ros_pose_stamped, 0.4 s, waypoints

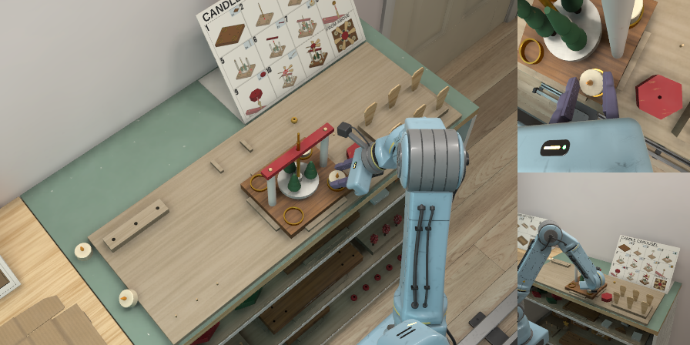R 467 -204 68, 59 40 -70, 56 -83 0, 36. Base. Camera -111 452 1400, 44 -32 -84, -65 -76 -5
pose: {position: {x: 0.4667, y: -0.2037, z: 0.0684}, orientation: {x: -0.882, y: -0.269, z: -0.370, w: 0.112}}
gripper: {position: 0.0363}
base: {forward: 0.0000, left: 0.0000, turn_left: 0.000}

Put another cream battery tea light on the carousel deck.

pose: {position: {x: 0.4669, y: -0.2038, z: 0.0601}, orientation: {x: -0.883, y: -0.268, z: -0.370, w: 0.112}}
gripper: {position: 0.0000}
base: {forward: 0.0001, left: -0.0002, turn_left: 0.000}
